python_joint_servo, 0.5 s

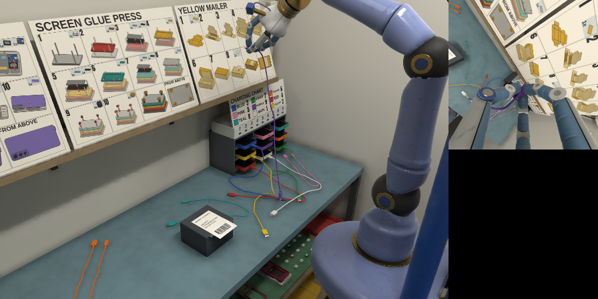R joints 8 -6 7 76 2 65 59, 527 1 545, 70 0 -71, 36 -86 35, 9, tips 0 -14 146, 9 4 143, -12 6 146. Torso joints 460. Base. Camera -132 875 759, 59 -67 -45, -75 -66 0
arm.servo_j([0.143, -0.112, 0.124, 1.331, 0.027, 1.141, 1.029])
arm.gripper.move(0.009)
arm.move_thumb(0.000, -0.014, 0.146)
arm.move_index(0.009, 0.004, 0.143)
arm.move_middle(-0.012, 0.006, 0.146)
torso.move(0.460)
base.move(0.000, 0.000, 0.000)

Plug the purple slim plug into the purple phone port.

arm.servo_j([0.143, -0.112, 0.123, 1.332, 0.028, 1.141, 1.027])
arm.gripper.move(0.000)
arm.move_thumb(0.000, -0.008, 0.144)
arm.move_index(0.011, 0.007, 0.144)
arm.move_middle(-0.007, 0.001, 0.144)
